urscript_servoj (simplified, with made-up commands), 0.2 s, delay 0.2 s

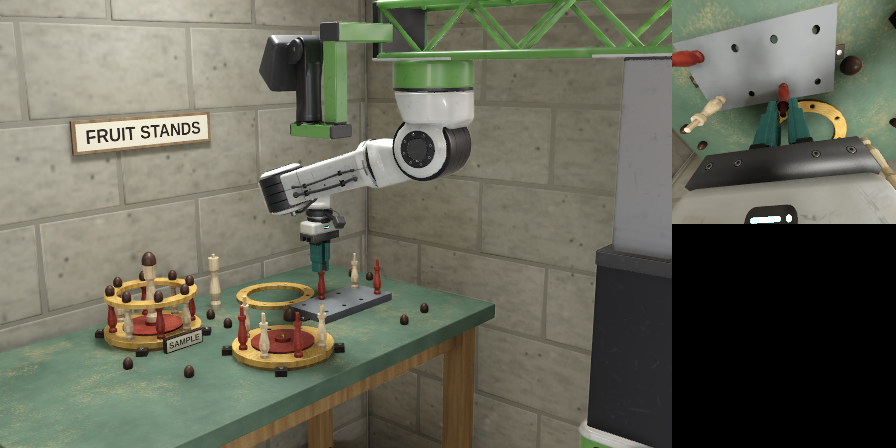R joints -10 72 85 63 -72 -86 -52, 862 -249 108, 0 0 -100, 0 100 0, 15. Torso joints 527. Base. Camera -462 1088 625, 67 -71 -21, -73 -69 -1
servoj([-0.1830, 1.2584, 1.4886, 1.0961, -1.2589, -1.4992, -0.9082])
rq_move(213)
set_torso([0.527])
set_base([0.000, 0.000, 0.0000])

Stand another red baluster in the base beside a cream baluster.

rq_move(255)
set_base([0.000, 0.000, -0.0002])
